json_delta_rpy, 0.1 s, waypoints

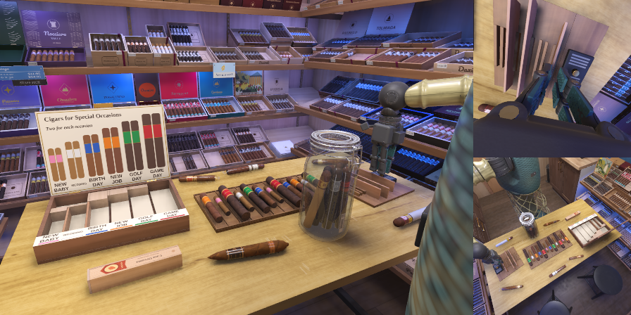R 510 -712 824, 0 0 -100, -17 -99 0, 14. Base. Camera 156 228 1189, 70 -62 -36, -66 -76 1

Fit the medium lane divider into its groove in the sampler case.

{"arm": {"position": {"x": 0.9, "y": 1.5, "z": -0.2}, "rotation": {"roll": -0.1, "pitch": 0.1, "yaw": 0.0}}}
